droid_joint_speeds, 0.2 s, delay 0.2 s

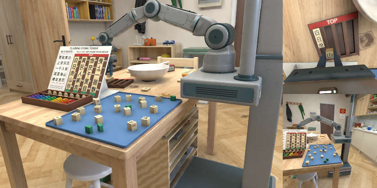R joints 7 63 16 57 -16 62 -86, 739 4 81, 0 0 -100, -100 -7 0, 23. Torso joints 496. Base. Camera -159 1058 334, 51 -81 -28, -85 -52 -5

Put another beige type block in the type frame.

[0.01, 0.07, 0.04, -0.13, 0.01, 0.06, -0.12, 0.88, 0.000, 0.000, 0.000, 0.00]
